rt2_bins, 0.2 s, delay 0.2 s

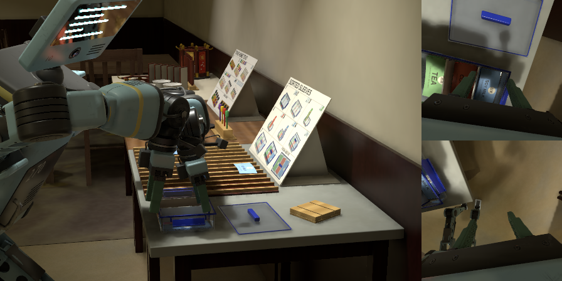R 459 -218 136, -17 -8 -98, 35 -94 1, 68. L 534 -4 62, 20 4 -98, 35 -94 4, 68. Base. Camera 807 -1562 625, -16 96 -25, 99 16 0

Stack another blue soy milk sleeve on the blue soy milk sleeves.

0 128 128 128 128 128 128 97 131 159 135 125 130 152 97 128 128 128
